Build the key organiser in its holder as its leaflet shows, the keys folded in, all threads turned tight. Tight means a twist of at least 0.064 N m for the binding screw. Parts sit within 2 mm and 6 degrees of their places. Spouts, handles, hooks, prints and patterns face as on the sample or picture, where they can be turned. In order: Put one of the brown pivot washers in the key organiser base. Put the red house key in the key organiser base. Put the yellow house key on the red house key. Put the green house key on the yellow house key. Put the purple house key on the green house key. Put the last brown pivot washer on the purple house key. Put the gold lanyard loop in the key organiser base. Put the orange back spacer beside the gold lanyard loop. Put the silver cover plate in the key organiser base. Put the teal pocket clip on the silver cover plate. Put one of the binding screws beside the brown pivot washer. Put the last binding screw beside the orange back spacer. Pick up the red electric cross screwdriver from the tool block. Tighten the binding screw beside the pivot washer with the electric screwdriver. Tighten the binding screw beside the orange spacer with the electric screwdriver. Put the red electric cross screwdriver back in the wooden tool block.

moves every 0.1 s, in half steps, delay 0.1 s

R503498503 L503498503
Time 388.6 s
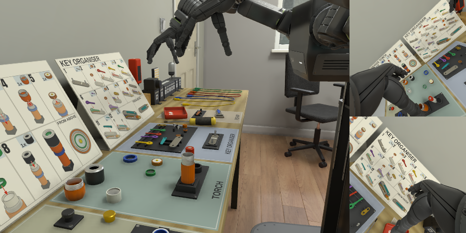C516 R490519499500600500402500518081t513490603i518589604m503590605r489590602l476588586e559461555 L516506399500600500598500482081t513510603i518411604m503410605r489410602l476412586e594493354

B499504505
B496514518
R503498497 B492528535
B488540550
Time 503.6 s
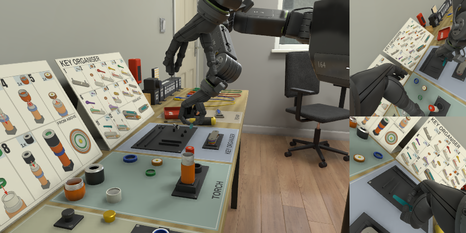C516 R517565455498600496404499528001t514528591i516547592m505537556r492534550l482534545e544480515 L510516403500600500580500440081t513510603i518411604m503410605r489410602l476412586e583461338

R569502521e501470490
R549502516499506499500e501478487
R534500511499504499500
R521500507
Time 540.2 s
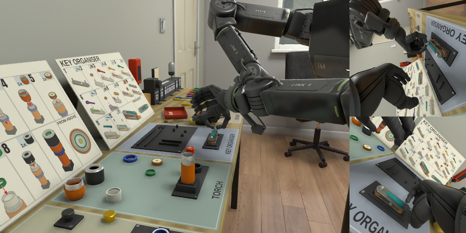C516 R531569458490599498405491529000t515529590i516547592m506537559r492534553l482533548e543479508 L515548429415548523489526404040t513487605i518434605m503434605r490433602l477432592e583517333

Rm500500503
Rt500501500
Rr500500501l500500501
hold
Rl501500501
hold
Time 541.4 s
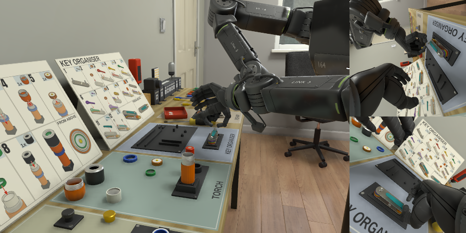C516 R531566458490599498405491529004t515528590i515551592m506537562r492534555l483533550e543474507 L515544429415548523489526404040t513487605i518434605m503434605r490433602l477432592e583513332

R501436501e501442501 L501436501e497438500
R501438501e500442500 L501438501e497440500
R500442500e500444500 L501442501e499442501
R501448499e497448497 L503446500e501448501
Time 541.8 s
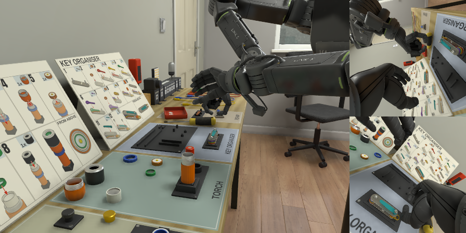C516 R531557458490599498405491529004t515528590i515551592m506537562r492534555l483533550e543467508 L515535429415548523489526404040t513487605i518434605m503434605r490433602l477432592e583505332

R503458500e497456494 L503458500e503456503
R503474500 L503474500e501472501
hold
L501496501
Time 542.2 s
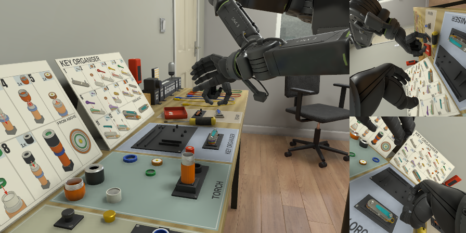C516 R531549458490599498405491529004t515528590i515551592m506537562r492534555l483533550e543459507 L515528429415548523489526404040t513487605i518434605m503434605r490433602l477432592e584497333

hold
hold
hold
R497492508t500497500i499503499
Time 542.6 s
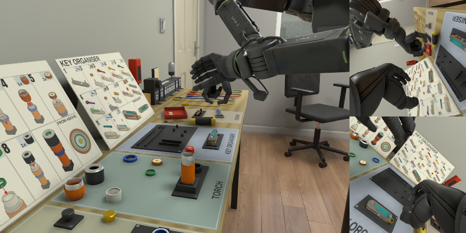C516 R531549458490599498405491529004t515528590i515551592m506537562r492534555l483533550e543459507 L515528429415548523489526404040t513487605i518434605m503434605r490433602l477432592e583497333

R489484517t499492500i498508499
R477476534501502499500t499487501i498513500
R462468552501504499500t498484502i498516501
R442458578500506497500t499483506i499518507e538458581
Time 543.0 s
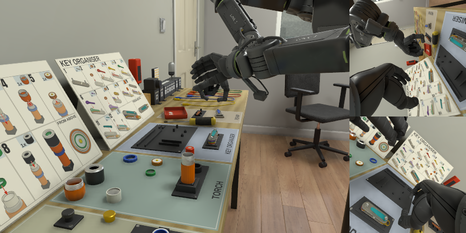C516 R528546462491600498405492529022t514516591i513564592m506537562r492534555l483533550e545456513 L515528429415548523489526404040t513487605i518434605m503434605r490433602l477432592e583497333

R423448602500508497500t499484510i499515512e554456602
R409442619501510496500t500488510e568482630
R402438628501510496500t500493507i500505506e577518643
R399436634501512496500i500502502e579546636
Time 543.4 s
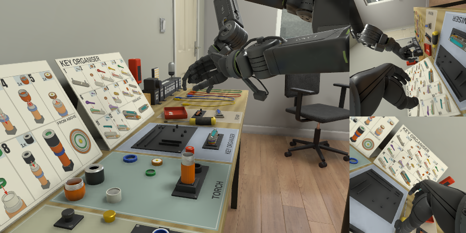C516 R516539477493600499406494533046t513500602i512579603m506537562r492534555l483533550e551451526 L515528429415548523489526404040t513487605i518434605m503434605r490433602l477432592e583497333

R396434637501512496500t500499501e575552615
R398434638501512496500e562542582
R398434638501510496500e547528555
R396434637501510496500e530520533
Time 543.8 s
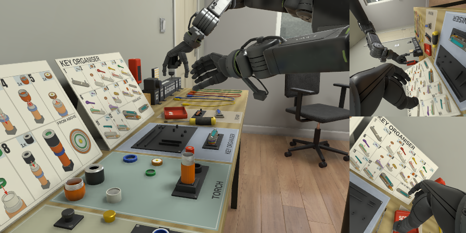C516 R499529499496600499408497539048t513498604i512581605m506537562r492534555l483533550e564458546 L515528429415548523489526404040t513487605i518434605m503434605r490433602l477432592e583497333

R398434636501510496500
R395438636503510497500
R395442636503510497500
R394454637
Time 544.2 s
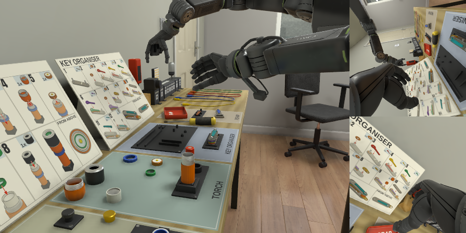C516 R481519521500600500410500544048t513498604i512581605m506537562r492534555l483533550e568460550 L515528429415548523489526404040t513487605i518434605m503434605r490433602l477432592e583497333

R394466634503506500500e449508452
R401480627e439516439
R409488613
R431492586
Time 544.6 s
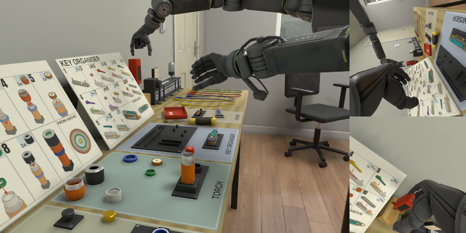C516 R463513546501600500412501547048t513498604i512581605m506537562r492534555l483533550e558462542 L515528429415548523489526404040t513487605i518434605m503434605r490433602l477432592e583497333

R449496559
R469498537
R480500520
R491500508
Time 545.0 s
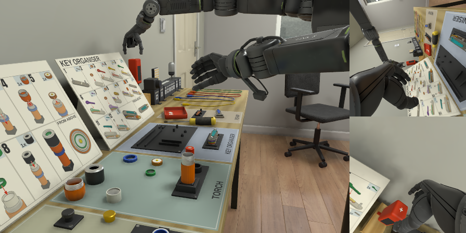C516 R455513555501600500412500547048t513498604i512581605m506537562r492534555l483533550e551467531 L515528429415548523489526404040t513487605i518434605m503434605r490433602l477432592e583497333

hold
hold
R503498497
hold
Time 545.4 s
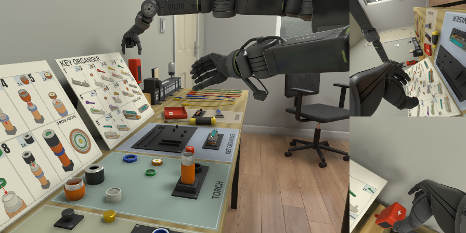C516 R454513555500600501412500547048t513498604i512581605m506537562r492534555l483533550e549468529 L515528429415548523489526404040t513487605i518434605m503434605r490433602l477432592e584497333

hold
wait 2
R506498497
hold
Rt500499500i501501500m499500504r500500501
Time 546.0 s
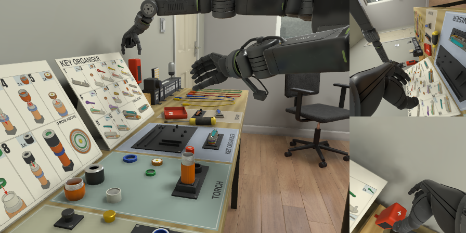C516 R454513555500600501412500547048t513498604i512581605m506537562r492534555l483533550e549469528 L515528429415548523489526404040t513487605i518434605m503434605r490433602l477432592e583497333

Rt500496500i502504500m499501518r499499512l500499503
Rt500494500i504507500m498519536r498509533l500500522
Rt500493500i504507500m498546538r497537545l497519539
Rm499546525r498552535l492548535
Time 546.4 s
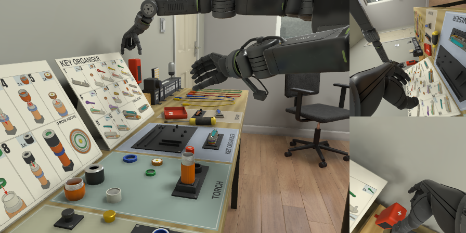C516 R454513555500600501412500547060t513493604i515587605m504544590r491535578l483530563e549469528 L515528429415548523489526404040t513487605i518434605m503434605r490433602l477432592e583497333

Ri502501500m500535508r499546515l493554515
Rt500499500m500517500r501524501l497534499
Rr500511498l500515494
R506498497t500501500i500499500m500500499r500502499l501501499
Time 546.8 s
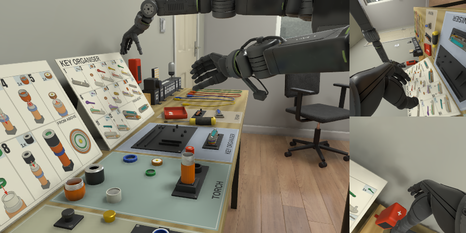C516 R454513555500600501412500547081t513490603i518589604m503588606r490586603l476583588e549469528 L515528429415548523489526404040t513487605i518434605m503434605r490433602l477432592e583497333

R507504496500496500500t500506501i500493501m500492500r500495499l500493503
R510514493500494500500t500511501i500488501m500488500r500489500
R514526492500490500500t500515501i500487500m500488500r500489500
R516534490500490500500t500506501i500498500m501500500r500495500l500499501
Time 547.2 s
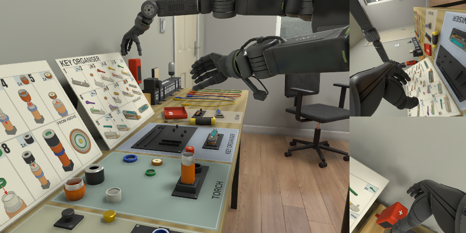C516 R455515555500600501411500545065t513500605i518577605m503578605r490578602l476578591e550469531 L515528429415548523489526404040t513487605i518434605m503434605r490433602l477432592e583497333

R514540492t500509500i500497500m500498500r500494500l501497501
R510546493t500502500i500496500m500496500r500498500l501496501
R507546496i500496500m500495500r500496500
R504544496500498500500t500501500i500497500m500495500
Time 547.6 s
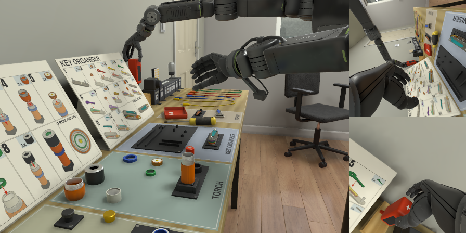C516 R456522554500600501409500542056t513506605i518573605m503575605r490574602l478573592e552470534 L515528429415548523489526404040t513487605i518434605m503434605r490433602l477432592e583497333

R504536499t500507500i500497500m500499500l499502499
R504528499t500499500i500499500l499504499
R504518499t500501500i500498500m500498500l499503499
Rt500498500i500501500m500499500l500499500
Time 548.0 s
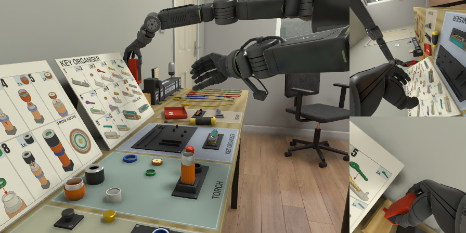C516 R456528554500600501409500541052t513507605i518571605m503573605r490572602l477572592e551474533 L515528429415548523489526404040t513487605i518434605m503434605r490433602l477432592e583497333

Rm500499500l500500499
Ri500501500l499503499
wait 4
R507496496
hold
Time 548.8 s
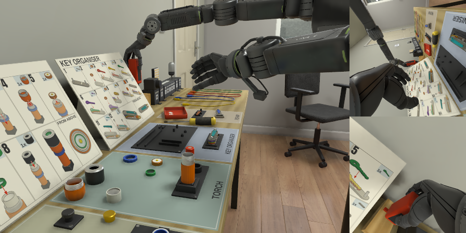C516 R456529554500600501409500541052t513507605i518572605m503572605r490572602l477571593e551475533 L515528429415548523489526404040t513487605i518434605m503434605r490433602l477432592e584497333

hold
hold
hold
Rt500502500i500496500m500496500r500496500l500501499
Rt500503500i500495500m500495500r500495500l500500499
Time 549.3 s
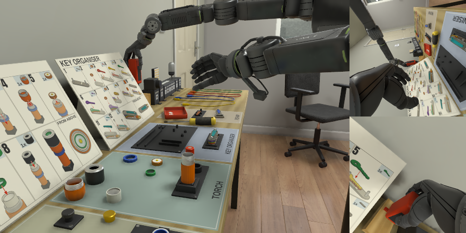C516 R456529554500600501409500541052t513507605i518572605m503572605r490572602l477571593e552474534 L515528429415548523489526404040t513487605i518434605m503434605r490433602l477432592e584497333

Ri500495500m500495500r500495500l499500499
Rt500503500i500495500m500495500r500495500l499502499
Rt500503500i500495500m500495500r500495500l499503498
Rt500503500i500495500m500495500r500495500l499503498
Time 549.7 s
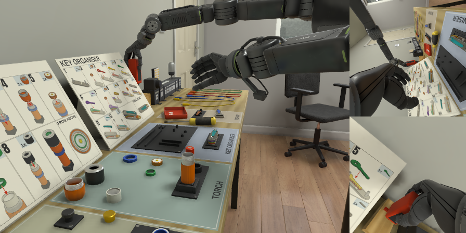C516 R456529554500600501409500541044t513510605i518566605m504566605r490567602l478568594e552474534 L515528429415548523489526404040t513487605i518434605m503434605r490433602l477432592e584497333

Rt500499500i500495500m500495500r500495500l499508498
Rt500503500i500498500m500499500r500494500
Rt501523495i500490498m500495498r500497499l500505499
Rt503541486i500482495m500492497r500496499
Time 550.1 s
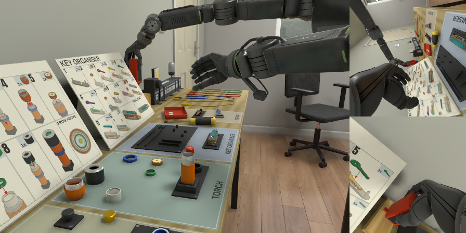C516 R456529554500600501409500541040t513510605i518562606m504562606r490561603l477574592e552474534 L515528429415548523489526404040t513487605i518434605m503434605r490433602l477432592e584497333

Rt505548479i499476492m500488496r500493498l500498501
Rt504545480i499475491r500493498
Rt504546478i499472490m501484495
Rm501484495
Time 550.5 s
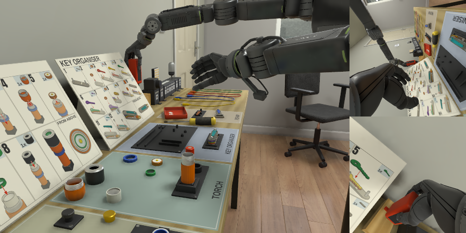C516 R456529554500600501409500541035t515514605i516563605m503562605r489561602l477572593e552474534 L515528429415548523489526404040t513487605i518434605m503434605r490433602l477432592e583497333

hold
Rt502545478i502471490r501494499
hold
Lt507497501i500495500m500498501
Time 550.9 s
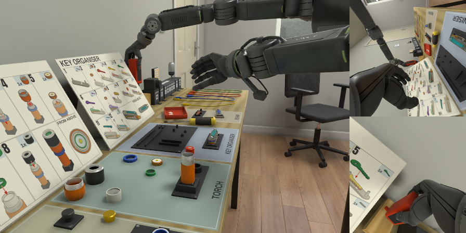C516 R456529554500600501409500541035t516514605i515563605m503562605r489560602l477572593e552474534 L515528429415548523489526404040t513487605i518434605m503434605r490433602l477432592e583497333

Lt529482497i501483499m500486503r500494501l499499499
Lt543463485i503464490m500464499r498477499l497492498
Rt500546478 Lt538448470i504455480m500450488r497459491l494481493
Lt510443462i504464479m500453479r497458484l491471485
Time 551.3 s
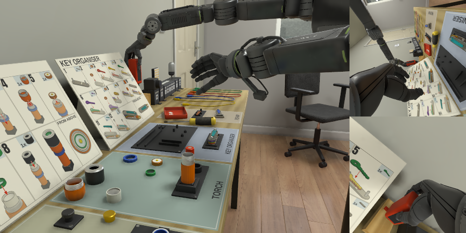C516 R456529554500600501409500541035t515514605i518562606m504562605r489561602l477572593e552474534 L515528429415548523489526404042t539472603i519417604m503419608r489426603l476430591e584497333

Lt491456468r498471484l493475483
Lt490477482i501492493l496485488
Lt492492494i501499499m501500500l498494494
Lt495503506i501507506m500525515r500511508l499501501
